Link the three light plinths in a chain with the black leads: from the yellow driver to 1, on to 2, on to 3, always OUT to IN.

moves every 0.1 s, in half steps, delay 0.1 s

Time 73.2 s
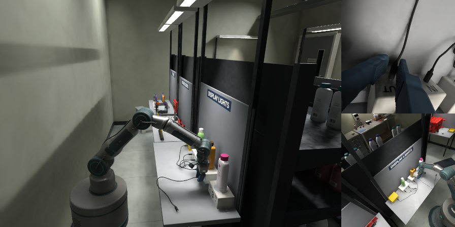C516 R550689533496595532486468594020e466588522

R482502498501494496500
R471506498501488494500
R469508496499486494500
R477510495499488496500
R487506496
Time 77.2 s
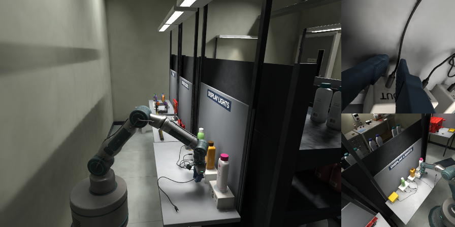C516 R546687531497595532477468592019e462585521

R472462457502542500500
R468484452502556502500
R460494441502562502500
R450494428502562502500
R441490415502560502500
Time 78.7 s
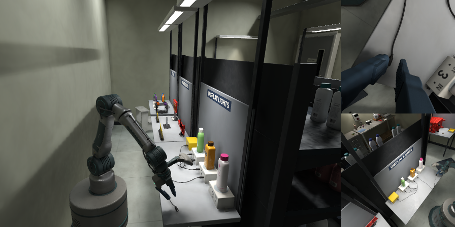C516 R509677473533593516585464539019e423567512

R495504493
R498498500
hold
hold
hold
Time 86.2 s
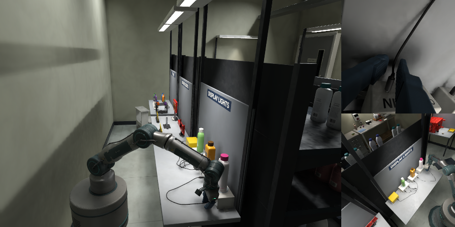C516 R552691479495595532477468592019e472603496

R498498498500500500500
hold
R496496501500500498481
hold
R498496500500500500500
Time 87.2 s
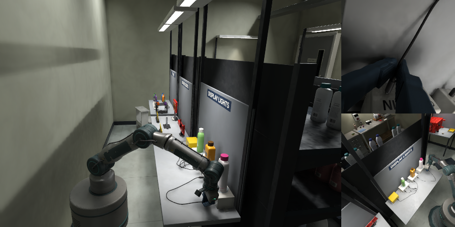C516 R552692478495594532476467591004e472604496

R523496503
R519496504
hold
hold
R510496501
R504496501
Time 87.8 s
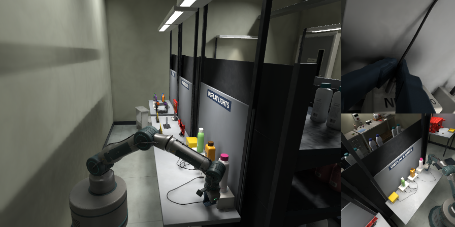C516 R554692479494594533476467591004e474606496

R498496500
R494496499
R492494499
hold
hold
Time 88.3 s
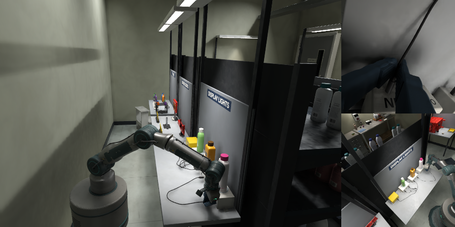C516 R554692479495595532476468592004e473604496

hold
R494496499500500500513
hold
hold
hold
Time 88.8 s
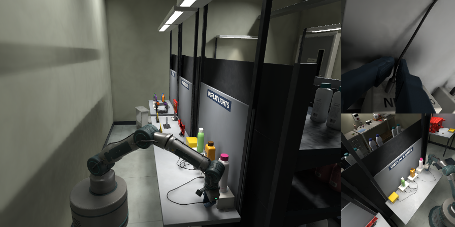C516 R553691478495595532476468592018e473604496

R498494498
R497476494
R495454489500500500526
R482434484
R463426481
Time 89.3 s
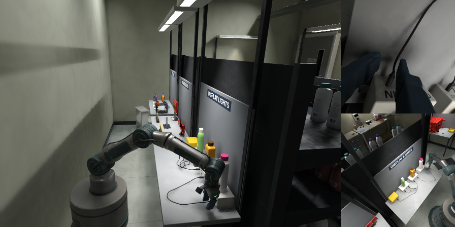C516 R553685477495595532476468592044e472603496

R435426482
R415432485
R406436488
R410442489
R424452492
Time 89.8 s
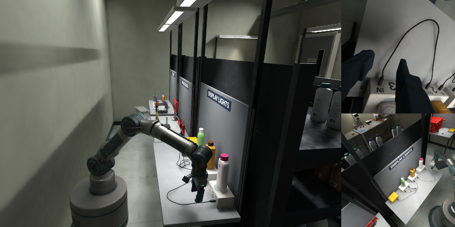C516 R534668473496595532476468592045e458588497

R445464493
R469480496
hold
R496498501
hold
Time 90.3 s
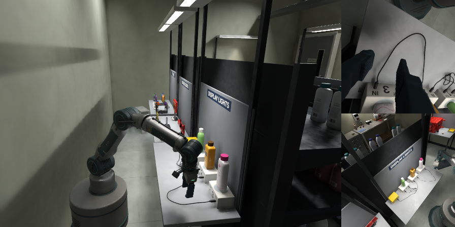C516 R525662471496595532476468592045e448581499

hold
hold
hold
hold
hold
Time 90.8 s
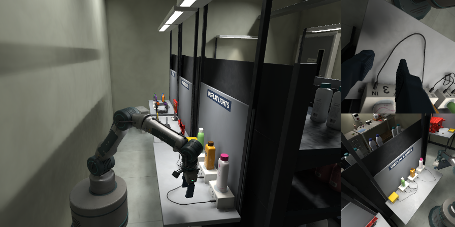C516 R525662471495595532476468592045e449581499

hold
hold
hold
hold
hold
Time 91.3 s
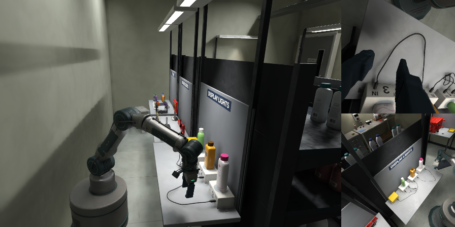C516 R525662471495595532476468592045e449581499

done
